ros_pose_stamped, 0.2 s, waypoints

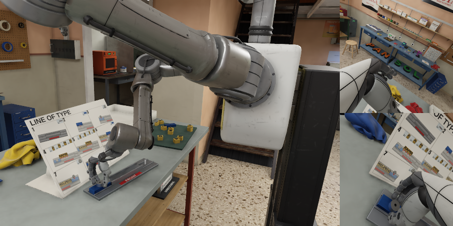R 541 115 41, 0 0 -100, 96 -28 0, 31, tips 15 27 134, 26 74 135, 7 74 135, -11 43 70. L 583 103 587, 43 -70 -57, -80 -59 11, 104, tips 9 10 133, 25 -112 135, 6 -113 135, -11 -113 131. Base. Camera 59 791 542, 30 -91 -27, -94 -33 4
right_pose: {position: {x: 0.5410, y: 0.1150, z: 0.0406}, orientation: {x: -0.801, y: -0.598, z: 0.001, w: 0.000}}
right_gripper: {position: 0.0308}
right_thumb: {thumb_x: 0.0147, thumb_y: 0.0272, thumb_z: 0.1338}
right_index: {index_x: 0.0257, index_y: 0.0742, index_z: 0.1351}
right_middle: {middle_x: 0.0071, middle_y: 0.0741, middle_z: 0.1350}
right_ring: {ring_x: -0.0107, ring_y: 0.0431, ring_z: 0.0703}
left_pose: {position: {x: 0.5826, y: 0.1026, z: 0.5874}, orientation: {x: 0.801, y: -0.377, z: 0.391, w: 0.253}}
left_gripper: {position: 0.1037}
left_thumb: {thumb_x: 0.0088, thumb_y: 0.0099, thumb_z: 0.1331}
left_index: {index_x: 0.0249, index_y: -0.1125, index_z: 0.1348}
left_middle: {middle_x: 0.0065, middle_y: -0.1125, middle_z: 0.1353}
left_ring: {ring_x: -0.0114, ring_y: -0.1133, ring_z: 0.1313}
base: {forward: 0.0000, left: 0.0000, turn_left: 0.000}

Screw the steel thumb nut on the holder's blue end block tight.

right_pose: {position: {x: 0.5410, y: 0.1139, z: 0.0408}, orientation: {x: -0.736, y: -0.677, z: 0.002, w: 0.000}}
right_gripper: {position: 0.0304}
right_thumb: {thumb_x: 0.0146, thumb_y: 0.0266, thumb_z: 0.1338}
right_index: {index_x: 0.0254, index_y: 0.0743, index_z: 0.1352}
right_middle: {middle_x: 0.0072, middle_y: 0.0738, middle_z: 0.1348}
right_ring: {ring_x: -0.0107, ring_y: 0.0432, ring_z: 0.0706}
left_pose: {position: {x: 0.5826, y: 0.1017, z: 0.5875}, orientation: {x: 0.801, y: -0.377, z: 0.390, w: 0.253}}
base: {forward: 0.0001, left: 0.0000, turn_left: 0.000}
